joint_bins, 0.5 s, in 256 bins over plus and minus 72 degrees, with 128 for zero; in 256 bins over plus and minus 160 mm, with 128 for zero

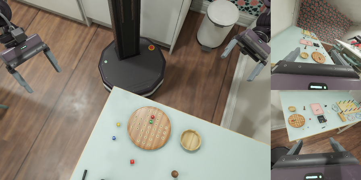R joints 48 135 -50 135 -28 19 -95, 404 -404 307, 65 18 -73, 50 -83 24, 94. L joints 5 43 8 104 -56 21 -121, 545 204 252, 53 -84 -9, -79 -53 31, 110. Torso joints 779. Camera 744 -227 916, -33 11 -94, 33 94 0

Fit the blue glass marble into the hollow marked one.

103 84 147 122 110 88 146 87 127 128 128 128 128 128 128 255 129
